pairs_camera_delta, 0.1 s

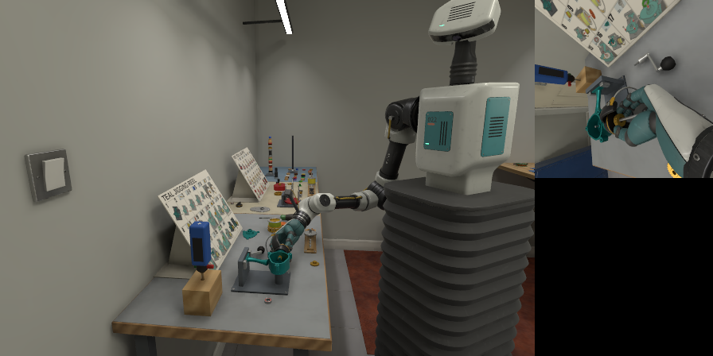R 46 226 982, -9 35 -93, -77 56 29, 22, tips 15 28 124, 24 64 126, 7 65 125, -10 40 66, -22 39 59. Base. Camera 1300, -2 -98 -21

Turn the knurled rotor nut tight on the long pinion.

position x=+0 y=-1 z=+0 rotation rx=-1.5 ry=+2.1 rz=-7.4 grip=-18 thumb thumb_x=+1 thumb_y=+15 thumb_z=-4 index index_x=-2 index_y=-7 index_z=-3 middle middle_x=-1 middle_y=-6 middle_z=-3 ring ring_x=+0 ring_y=+0 ring_z=-2 little little_x=+1 little_y=+0 little_z=-3 | base forward=+0 left=+0 turn_left=+0.0
